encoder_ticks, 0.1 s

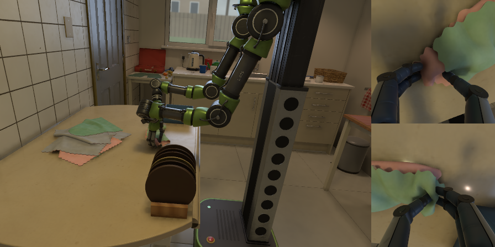R joints 6 14 81 39 -107 76, 533 -201 810, 0 0 -100, 27 -96 0, 0, tips 0 -7 146, 12 10 147, -12 9 147. L joints -13 12 79 47 -99 83, 490 27 796, -5 -13 -99, -41 -90 14, 38, tips 0 27 144, 12 -27 145, -12 -30 146. Torso joints 656. Base. Camera 305 1119 1342, 3 -93 -36, -100 -6 6
2114,2209,2965,2491,825,2913,0,0,-7,146,12,10,147,-12,9,147,1903,2188,2943,2587,923,2989,38,0,27,144,12,-27,145,-12,-30,146,656,0,0,2048

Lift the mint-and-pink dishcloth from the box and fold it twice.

2114,2208,2967,2491,824,2913,0,0,18,132,12,-8,138,-12,-12,137,1911,2179,2947,2595,931,2994,22,0,19,142,12,-20,144,-12,-21,145,656,0,0,2048
